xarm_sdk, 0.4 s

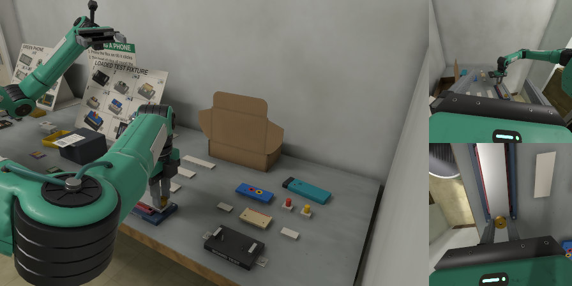R 569 -254 55, -1 0 -100, 90 43 -1, 25. L 605 173 380, -1 -100 -8, -100 1 -2, 110. Camera 317 -842 517, 52 73 -44, 82 -57 1
right.set_servo_cartesian([568.6, -253.5, 55.2, -179.6, -0.1, 115.5])
right.set_gripper_position(194)
left.set_servo_cartesian([605.4, 173.5, 379.8, -169.1, -85.3, -101.3])
left.set_gripper_position(850)

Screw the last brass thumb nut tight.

right.set_servo_cartesian([568.4, -254.0, 55.3, -180.0, 0.4, 62.6])
right.set_gripper_position(1)
left.set_servo_cartesian([605.1, 173.3, 380.1, -168.1, -85.3, -102.3])
